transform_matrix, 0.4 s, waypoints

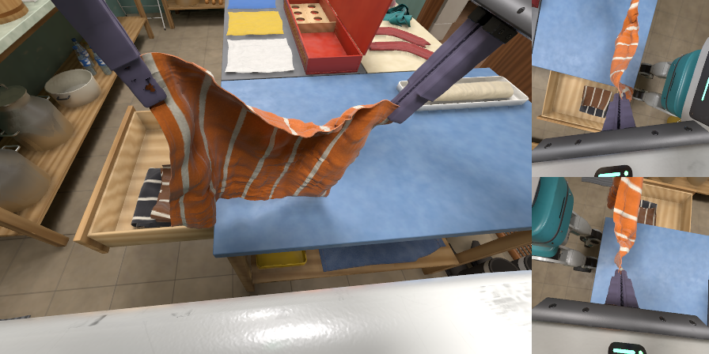R 370 -211 1049, 1 38 -93, 100 1 2, 2. L 346 94 1118, 3 -20 -98, -92 -38 4, 2. Base. Head -5 56. Camera 141 -6 1249, 56 -5 -83, -9 -100 0
right matrix: -0.015 1.000 0.014 0.370 0.926 0.009 0.376 -0.211 0.376 0.019 -0.926 1.049; gripper: 0.002
left matrix: 0.386 -0.922 0.035 0.346 -0.902 -0.385 -0.196 0.094 0.194 0.044 -0.980 1.118; gripper: 0.002
base: 0.000 0.000 0.000
head: -0.087 0.977

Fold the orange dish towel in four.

right matrix: -0.010 1.000 0.006 0.353 0.963 0.008 0.268 -0.224 0.268 0.008 -0.963 1.074
left matrix: 0.206 -0.978 0.027 0.338 -0.954 -0.207 -0.217 0.099 0.218 0.019 -0.976 1.111
